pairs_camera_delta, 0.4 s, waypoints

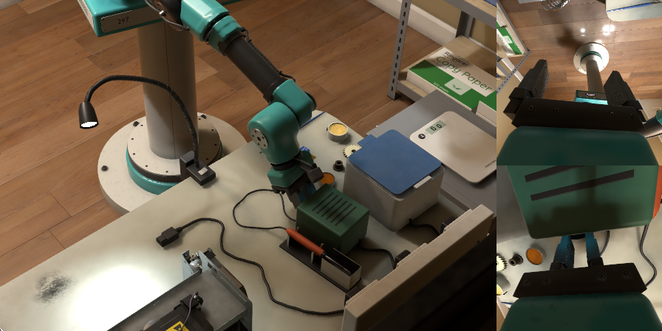R 124 76 1800, 39 81 43, -66 57 -48, 22. L 261 -446 1880, 0 71 71, -91 29 -30, 94. Camera 1363, 0 -71 -71

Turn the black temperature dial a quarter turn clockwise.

R: position x=+0 y=+1 z=+0 grip=+10
